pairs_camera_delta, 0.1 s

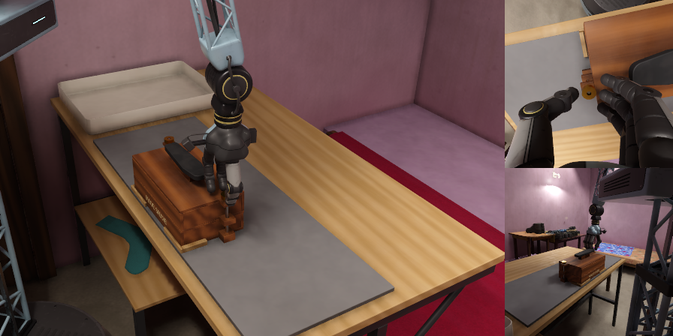R -59 50 1365, -3 84 54, -30 -52 80, 36, tips 0 -30 176, 30 29 178, 0 29 178, -30 28 178. Camera 891, 2 -86 -51

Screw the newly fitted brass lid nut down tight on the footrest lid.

position x=+0 y=+0 z=+0 rotation rx=+0.0 ry=-24.6 rz=-14.4 grip=+1 thumb thumb_x=+0 thumb_y=+0 thumb_z=+0 index index_x=+0 index_y=+0 index_z=+0 middle middle_x=+0 middle_y=+0 middle_z=+0 ring ring_x=+0 ring_y=+0 ring_z=+0
